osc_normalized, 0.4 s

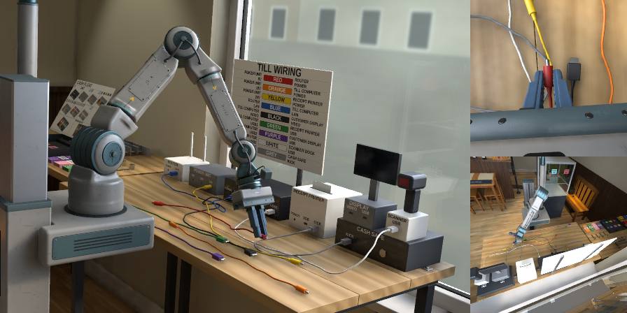R 420 -264 873, 0 -46 -89, -100 -2 0, 12. Base. Camera -695 -1530 1410, 61 77 -19, 79 -61 7

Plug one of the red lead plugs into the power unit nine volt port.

[0.160, 0.649, 0.033, 0.000, -0.007, 0.381, 1.00, 0.000, 0.000, 0.001]
